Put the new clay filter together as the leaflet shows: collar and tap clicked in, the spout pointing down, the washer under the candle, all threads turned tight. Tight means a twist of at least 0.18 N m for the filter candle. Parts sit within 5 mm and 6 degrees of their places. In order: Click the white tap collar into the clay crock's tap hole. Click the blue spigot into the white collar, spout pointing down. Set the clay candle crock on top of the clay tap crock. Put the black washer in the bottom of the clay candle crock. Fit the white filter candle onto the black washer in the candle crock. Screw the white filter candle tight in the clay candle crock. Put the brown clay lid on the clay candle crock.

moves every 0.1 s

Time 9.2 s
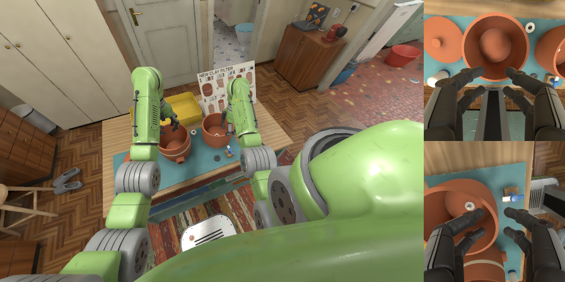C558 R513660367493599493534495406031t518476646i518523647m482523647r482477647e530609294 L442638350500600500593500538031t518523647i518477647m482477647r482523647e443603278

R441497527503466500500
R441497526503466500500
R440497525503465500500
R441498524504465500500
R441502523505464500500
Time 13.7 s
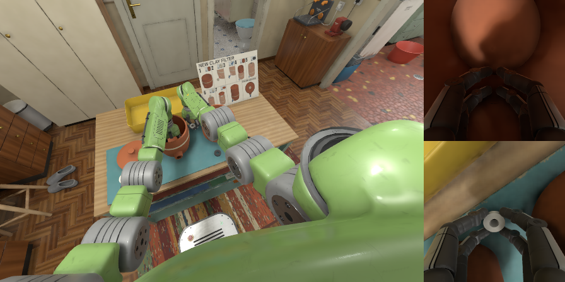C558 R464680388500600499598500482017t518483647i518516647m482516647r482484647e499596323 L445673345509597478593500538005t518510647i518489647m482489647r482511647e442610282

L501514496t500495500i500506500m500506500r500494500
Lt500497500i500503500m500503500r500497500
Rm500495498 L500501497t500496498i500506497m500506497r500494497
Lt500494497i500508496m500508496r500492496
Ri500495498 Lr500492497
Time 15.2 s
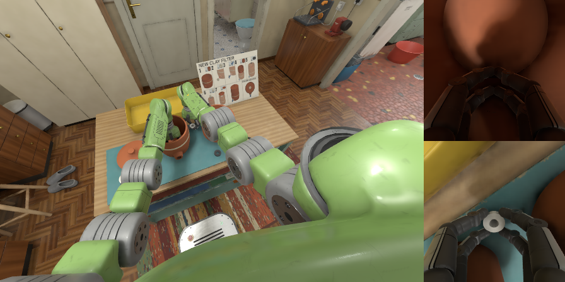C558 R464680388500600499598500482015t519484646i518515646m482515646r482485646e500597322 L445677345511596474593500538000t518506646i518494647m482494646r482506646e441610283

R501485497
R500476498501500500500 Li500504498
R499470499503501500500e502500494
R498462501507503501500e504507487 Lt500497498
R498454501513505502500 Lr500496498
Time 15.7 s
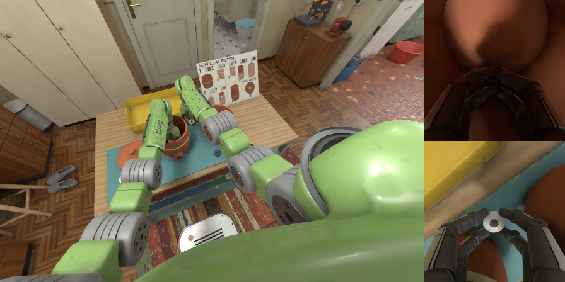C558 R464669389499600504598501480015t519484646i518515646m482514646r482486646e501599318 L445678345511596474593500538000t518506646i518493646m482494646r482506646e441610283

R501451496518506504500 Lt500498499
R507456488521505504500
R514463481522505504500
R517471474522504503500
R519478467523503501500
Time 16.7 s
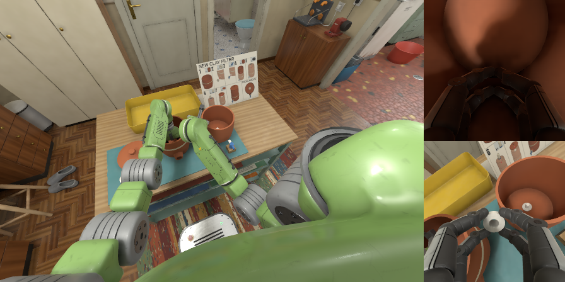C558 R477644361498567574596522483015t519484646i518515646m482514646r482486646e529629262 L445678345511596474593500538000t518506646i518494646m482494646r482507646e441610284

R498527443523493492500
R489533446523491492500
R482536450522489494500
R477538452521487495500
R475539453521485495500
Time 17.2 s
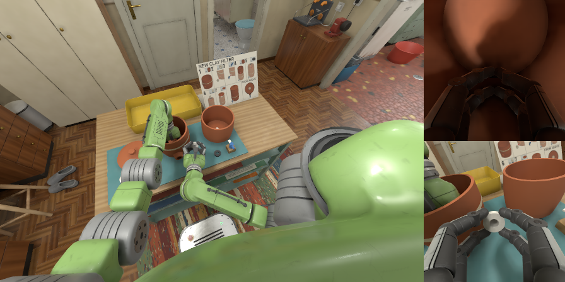C558 R473657337492537593599514503015t519484646i518515646m482514646r482486646e550635252 L445678345511596474593500538000t518506646i518494646m482494646r482507645e441610284

R474540454521483496500
R474539457521482497500
R474537463520482498500
R476530477516485499500
R482517499508491499500
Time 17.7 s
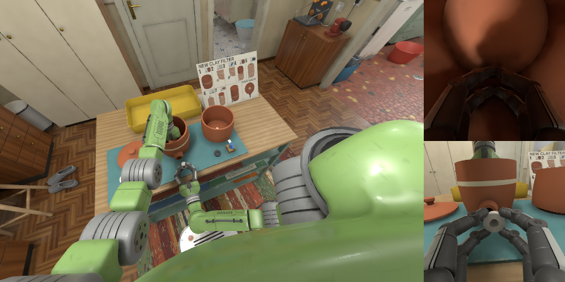C558 R458675316466501594594501534015t519484646i518515646m482514646r482486646e549641256 L445678345511596474593500538000t518506646i518494646m482494646r482507645e441610284

R490506510
R496502508
hold
R500500499
hold
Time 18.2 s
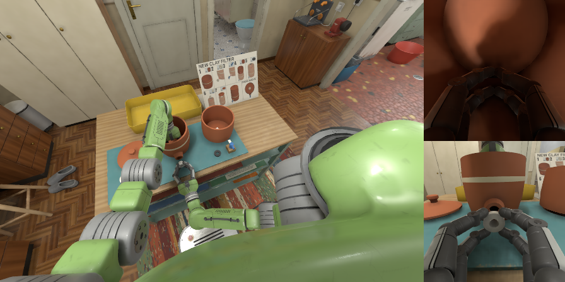C558 R456677319463500593593500537015t519484646i518515646m482514646r482486646e547642256 L445678345511596474593500538000t518506646i518494646m482494646r482507645e441610284

hold
hold
R499500500
hold
R499500500
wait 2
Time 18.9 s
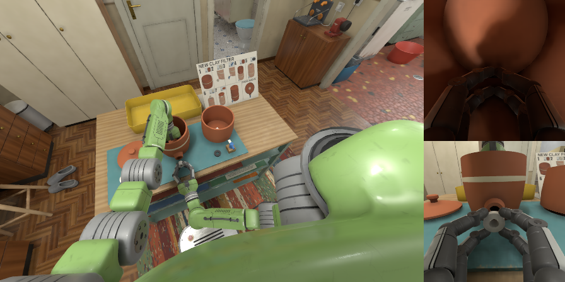C558 R455677320463500593593500537015t519484646i518515646m482514646r482486646e547642256 L445678345511596474593500538000t518506646i518494646m482494646r482507645e441610284

R498499505
R496498511 L500499498
R494498514 L500498498
R494499513
R495499512
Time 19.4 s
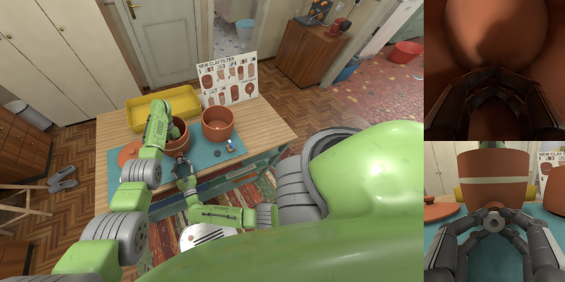C558 R453677325463500593593500537015t519484646i518515646m482514646r482486646e544642255 L445678345511596474593500538000t518506646i518494646m482494646r482507645e441611284

R496499510 L500499499500500501500i500503498
hold
Ri501496499m501497499r501504499
Rt500501500i500499500m500499500r500501500
Rt500499500i500501500m500501500r500499500
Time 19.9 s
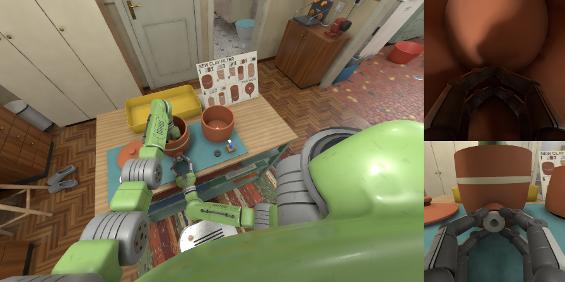C558 R452677328463500593593500537015t519484646i518515646m482514646r482486646e543642255 L445678345510596474593500538000t518506646i518493646m482494646r482507645e441610284

Rt500498500i500501500m500501500r500498500
Rt500498500i500502500m500502500r500498500 L500499498
Rt500497500i500503500m500503500r500497500
Rt500498500
Rt500499500 Li500504499
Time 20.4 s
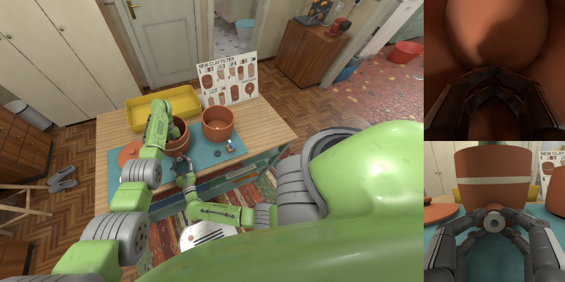C558 R452677328463500593593500537022t519480646i518518646m482518646r482482646e543642255 L445678345510596474593500538000t518506646i518493646m482494645r482507645e441610284

Rt500501500i500502500m500502500r500498500
R503498493t500501500i500502500m500502500r500498500
R505495486t500500501
R505490486
R503486490t500499500m500501500
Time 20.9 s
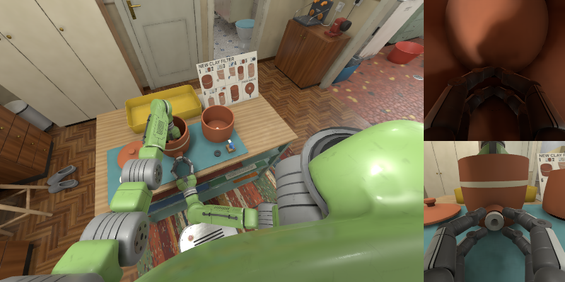C558 R454674324463500593593500537024t519480647i518520646m482520646r482480646e546642255 L445678345510596474593500538000t518506646i518493646m482494645r482507645e441610284

R501489495
hold
R500499499
hold
Rt500502500i500498500m500498500r500502500
Rt500504500i500496500m500496500r500504500 Lr500497499
hold
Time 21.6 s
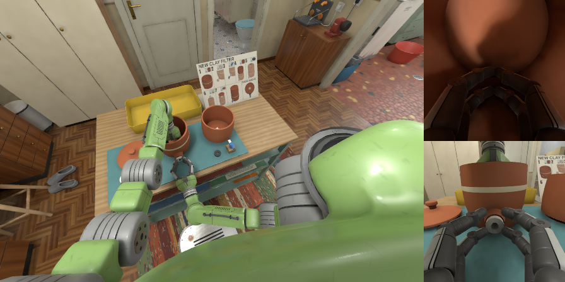C558 R454672323463500593593500537020t519482646i518518646m482518646r482482646e547641255 L445678345510596474593500538000t518506646i518493646m482494645r482507645e441610284

Rt500504500i500496500m500496500r500504500
Rt500504500i500496500m500496500r500504500
Rt500504500i500496500m500496500r500504500
Rt500504500i500496500m500496500r500504500
Rt500504500i500496500m500496500r500504500
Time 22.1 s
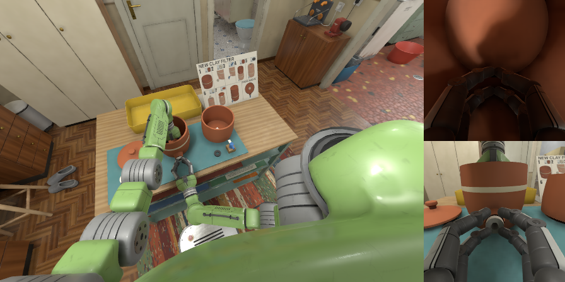C558 R454672323463500593593500537008t519488646i518513646m482513646r482488646e547641255 L445678345510596474593500538000t518506646i518493646m482494645r482507646e441610284

Rt500504500i500496500m500496500r500504500
Rt500504500i500496500m500495500r500504500
Rt500504500i500495500m500495500r500505500
Rt500504500i500495500m500495500r500505500
Rt500503500i500495500m500496500r500505500
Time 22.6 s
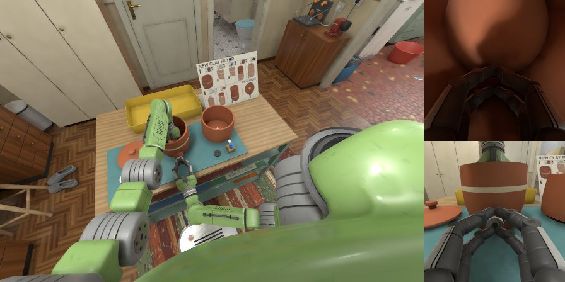C558 R454672323463500593593500537000t519494647i518507647m482507647r482493647e547641255 L445678345510596474593500538000t518506646i518493646m482494645r482507646e441610284

R498499503t500504498i500494497m500493497r500506497
R497499508500499500500t500505498i500492497m500492497r500508497
R496499509i500494497m500494497r500506497 L501499495
R497500508 L502499492
R496499508 L504500489
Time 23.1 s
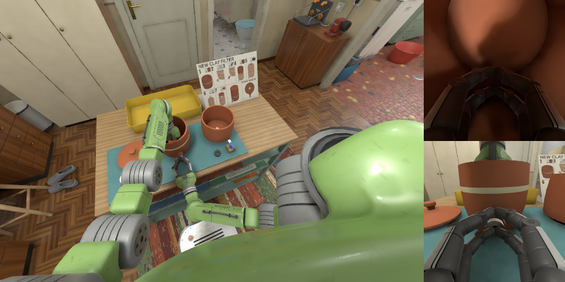C558 R453672326462500592592500538000t519494646i518507647m482505645r482494645e546641255 L445677345509597476593500538000t518506646i518493646m482495645r482507645e441611283

R495499511t500503499i500495498m500496499r500504499 L506502487
R494500513 L507504484
R493500515m500497500r500503500 L508506482m500501500
R492500515r500502500 L509507482
Rm500498501 Lr500498499
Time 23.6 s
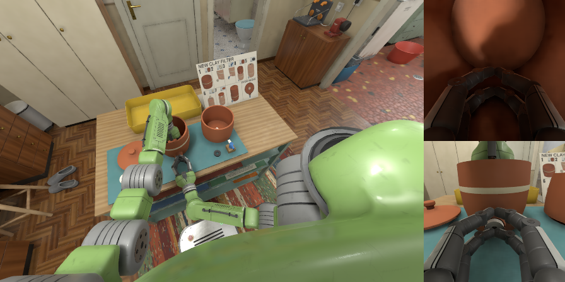C558 R452672327461502592592500539000t519494647i518507647m482505643r482495643e546641255 L445675344508597478593501538000t518506646i518493646m482495644r482507645e441612281

Rt500503498m500499502r500501501 L509510483m500500501
Lm500500501
Rm500500502r500500502 Lm500499501r500499500
hold
R495500510i500496498m500501503r500499503 L508510485
R497500507m500501503 L507510489m500498501
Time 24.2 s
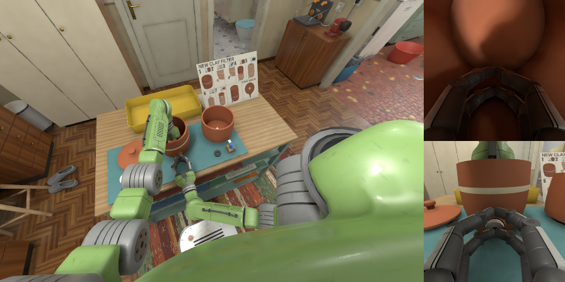C558 R452672327461502592592500539000t519494646i518507647m482506642r482495642e546641255 L445675344509597477593501537000t518506646i518493646m482495643r482506644e442612281

R498500504r500498503 L505509494r500500501
R499500500m500502503r500497503 L502508498
R502499495t500502499m500502502 L500508501r500502501
R505499489t500498500i500502500m500510503r500488503 L499507503m500499501
R507500481t500489500i500510500m500515502r500484502 L499504503r500501500
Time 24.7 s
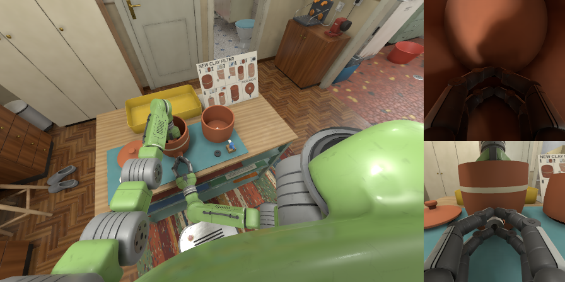C558 R454672324462501592592500538000t519493646i518508646m482511645r482489645e547641254 L445677345510596474593500538000t518506646i518493646m482492644r482508645e441610284

R509499475t500484500i500515500m500517502r500482502 Lm500502500r500499500
R515496481496504497500t500486500i500515500m500513501 Lm500503500r500497499
R525494494487511491500m500506500r500494500 Lr500496500
R532491509478516486500i500504500r500499500 Lm500503500
R535490520472518483500m500499500r500501500
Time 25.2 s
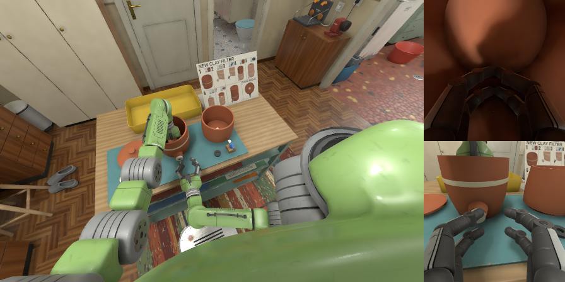C558 R465670321478525594597493524030t519477646i518523646m482525646r482475647e553638255 L445678346510596474593500538000t518506646i518493646m482493645r482507646e441610285

R536488526468517482500r500502500 Lr500497499
R537487528466515482500m500498500
R539485529465511484500 Lm500503499
R541485530464509486500r500501500
R544485530463506489500t500501500m500499500r500501500
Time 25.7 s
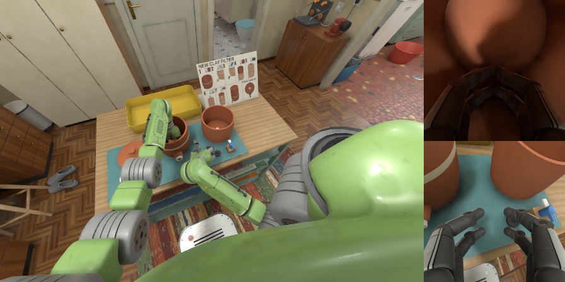C558 R486666336510577564596476514030t519477646i518523646m482524647r482476647e544630251 L445678346510596474593500538000t518506646i518493646m482493646r482507646e441610285

R546485531463503493500m500499500
R551485531463500497500i500499500m500498500r500501500
R556485530464498502500r500501500 Lm500504499r500496499
R557489525469496507500m500499500
R556495518476494510500
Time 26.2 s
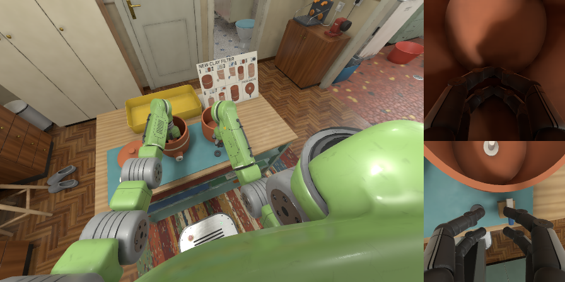C558 R513661348507599509595491529028t519478646i518522646m482522647r482478647e531618268 L445678346510596474593500538000t518506646i518493646m482494646r482507646e441610284

R542505510486495509500
R521515503494497505500
R505517499
hold
R499501499
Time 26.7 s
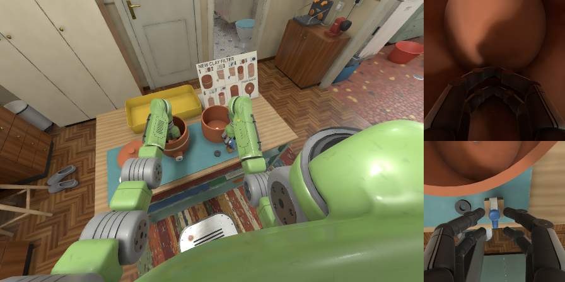C558 R521666350500600500594500533028t519478646i518522646m482522647r482478647e532616274 L445678346510596474593500538000t518506646i518493646m482494646r482507646e441610285

hold
hold
R500504500500498500500
R500511500500496500500
R499516500500496499500t500504500i500495500m500495500r500505500
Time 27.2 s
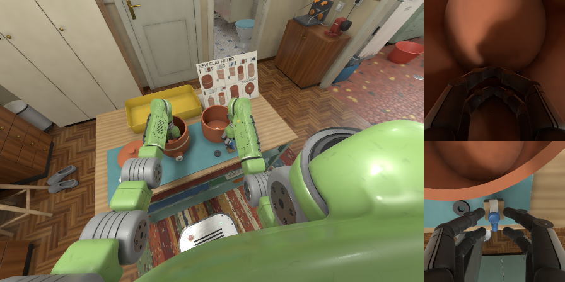C558 R521669350500600500593500536028t519478646i518522646m482522647r482478647e532617274 L445678346510596474593500538000t518506646i518493646m482494646r482507646e441610285

R499517499
R499512499t500504500m500495500r500505500
Rt500504500i500495500m500495500r500505500
Rt500504500i500495500m500495500r500505500
Rt500504500m500495500r500505500 Li500503498
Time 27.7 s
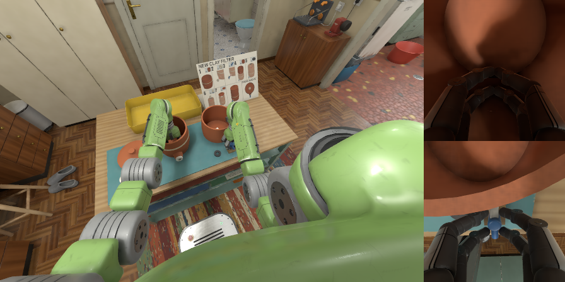C558 R521673350501600500593499537015t519484646i518515646m482515647r482485647e532619274 L445678345510596474593500538000t518506646i518493646m482494646r482507646e441610284

Rt500504500i500495500m500495500r500505500
Rt500502500i500498500m500495500r500505500
Rt500502499i500495498m500495498r500505498
R500495499t500506497i500489495m500489495r500511495 Lt500498499
R500487499t500511495i500483492m500483492r500516492
R500480499r500516492
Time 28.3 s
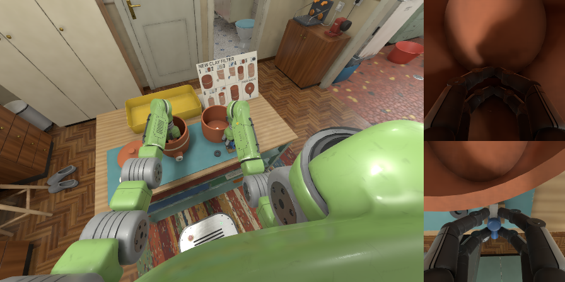C558 R521671350501600500593499537010t519487646i518512646m482512646r482488646e532619274 L445678345510596474593500538000t518506646i518493646m482494646r482507646e441610284

R500477499i500485494 Lm500503498
R495479495501501498500
R485482489502503495500r500515493 Li500504499r500497498
R471491481508506491500
R459501474517507488500
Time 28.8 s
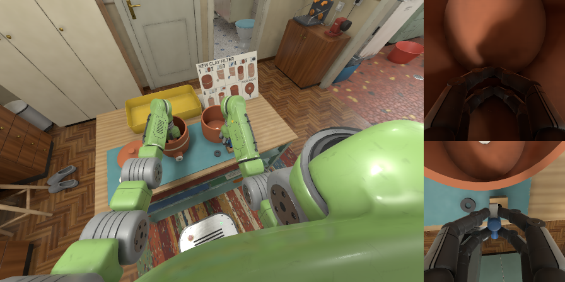C558 R515662347507600505594491533009t519487646i518512646m482512646r482488646e531616271 L445678345510596474593500538000t518506646i518493646m482493645r482506646e441610284

R453509468525506490500
R452511465530505494500
R454513464533503499500
R457513465535500504500
R460514466535496508500
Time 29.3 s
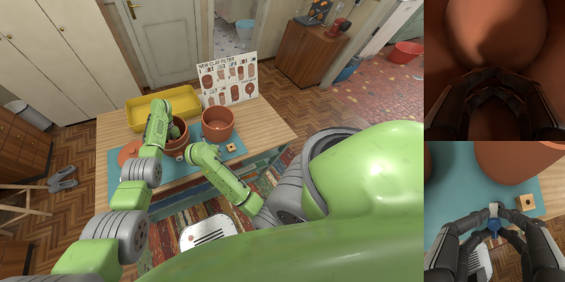C558 R493667332518583553594470514009t519487646i518512646m482512646r482488646e542628252 L445678346510596474593500538000t518506646i518493646m482494645r482507646e441610285

R461514465535494511500
R462514466534491515500
R463514467533488517500
R466514468532486518500
R467513469530483519500
